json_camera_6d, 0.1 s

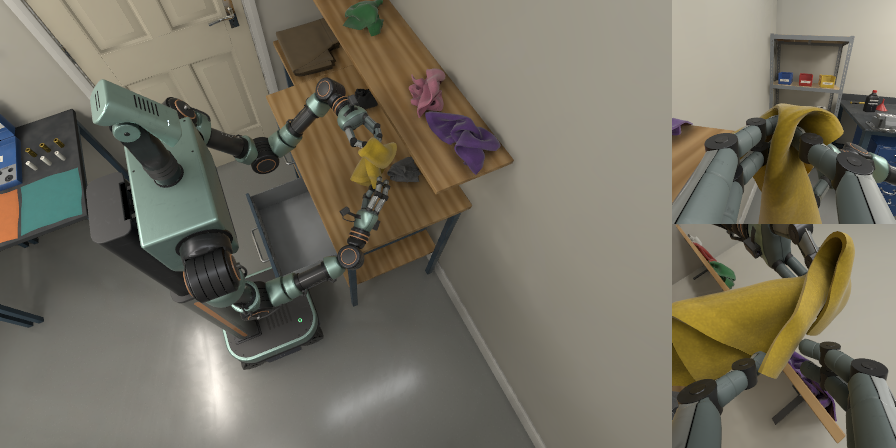R 126 -120 1147, 35 -93 9, 33 4 -94, 28, tips 0 -23 145, 12 22 147, -12 23 146. L 106 -222 1083, 52 77 -38, -85 49 -18, 1, tips 0 12 146, 12 -8 148, -12 -5 148. Base. Camera 2148, -6 -44 -90
{"right": {"position": [0.126, -0.120, 1.147], "rotation": [-0.877, -0.358, -0.321, 0.331, 0.036, -0.943], "gripper": 0.028, "thumb": [0.000, -0.023, 0.145], "index": [0.012, 0.022, 0.147], "middle": [-0.012, 0.023, 0.146]}, "left": {"position": [0.106, -0.222, 1.083], "rotation": [-0.044, -0.415, -0.909, -0.852, 0.490, -0.183], "gripper": 0.001, "thumb": [0.000, 0.012, 0.146], "index": [0.012, -0.008, 0.148], "middle": [-0.012, -0.005, 0.148]}, "base": [0.000, 0.000, 0.000]}

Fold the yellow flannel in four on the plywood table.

{"right": {"position": [0.126, -0.120, 1.147], "rotation": [-0.877, -0.358, -0.321, 0.331, 0.036, -0.943], "gripper": 0.020, "thumb": [0.000, -0.018, 0.145], "index": [0.012, 0.017, 0.147], "middle": [-0.012, 0.019, 0.146]}, "left": {"position": [0.106, -0.222, 1.083], "rotation": [-0.044, -0.416, -0.908, -0.852, 0.490, -0.183], "gripper": 0.000, "thumb": [0.000, -0.014, 0.132], "index": [0.012, 0.013, 0.137], "middle": [-0.012, 0.016, 0.136]}, "base": [0.000, 0.000, 0.000]}
